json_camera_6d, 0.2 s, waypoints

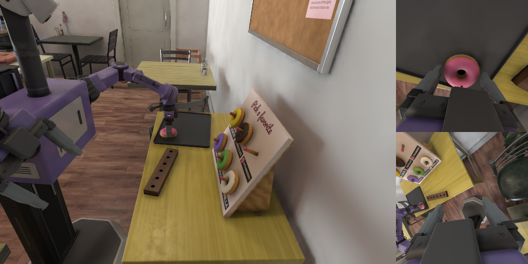R -253 76 414, 33 63 71, -27 78 -57, 94. L -155 -11 1240, -5 86 50, 12 51 -85, 94. Camera 658, 5 -86 -50
{"right": {"position": [-0.253, 0.076, 0.414], "rotation": [0.906, 0.000, -0.424, -0.265, 0.780, -0.567], "gripper": 0.094}, "left": {"position": [-0.155, -0.011, 1.240], "rotation": [0.992, -0.014, 0.128, 0.118, 0.506, -0.855], "gripper": 0.094}}

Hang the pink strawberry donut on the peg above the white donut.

{"right": {"position": [-0.253, 0.076, 0.414], "rotation": [0.905, 0.000, -0.425, -0.266, 0.779, -0.567], "gripper": 0.094}, "left": {"position": [-0.156, -0.006, 1.244], "rotation": [0.992, -0.015, 0.128, 0.118, 0.506, -0.854], "gripper": 0.094}}
